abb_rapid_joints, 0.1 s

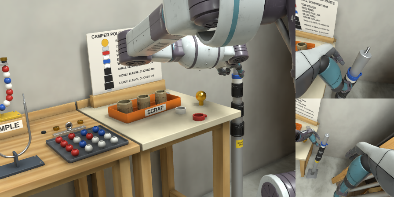R joints 7 106 9 134 70 -56 58, 540 -364 1166, 0 0 -100, 100 0 0, 119, tips 21 -14 152, 30 130 154, 6 130 155. L joints 85 21 -93 99 13 -74 147, 768 -141 960, 44 -56 -70, -78 -62 1, 43, tips 21 -14 153, 21 -101 154, 9 -54 90. Torso joints 526. Camera -815 522 1367, 95 -15 -29, -18 -98 -7
T_ROB_R: MoveAbsJ [6.9,105.6,9.3,134.0,70.0,-55.6,57.9], vmax, fine, tool0;
T_ROB_R: g_MoveTo 119.0;
T_ROB_R: Set_thumb [21.3,-13.6,151.9];
T_ROB_R: Set_index [29.9,129.6,153.6];
T_ROB_R: Set_middle [5.7,130.3,154.5];
T_ROB_L: MoveAbsJ [84.9,20.7,-93.1,99.3,12.6,-74.1,147.2], vmax, fine, tool0;
T_ROB_L: g_MoveTo 43.0;
T_ROB_L: Set_thumb [21.1,-14.4,152.9];
T_ROB_L: Set_index [21.2,-101.5,154.4];
T_ROB_L: Set_middle [8.8,-54.1,89.7];
Set_torso [525.7];

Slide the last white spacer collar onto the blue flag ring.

T_ROB_R: MoveAbsJ [6.7,105.8,9.4,133.9,69.9,-55.6,57.9], vmax, fine, tool0;
T_ROB_R: Set_thumb [21.2,-13.5,151.9];
T_ROB_R: Set_index [30.0,129.5,153.6];
T_ROB_L: MoveAbsJ [84.6,24.7,-93.2,104.5,12.2,-76.2,147.9], vmax, fine, tool0;
T_ROB_L: g_MoveTo 41.2;
T_ROB_L: Set_thumb [21.4,-16.1,153.0];
T_ROB_L: Set_index [21.4,-100.3,154.5];
T_ROB_L: Set_middle [8.8,-54.1,92.5];
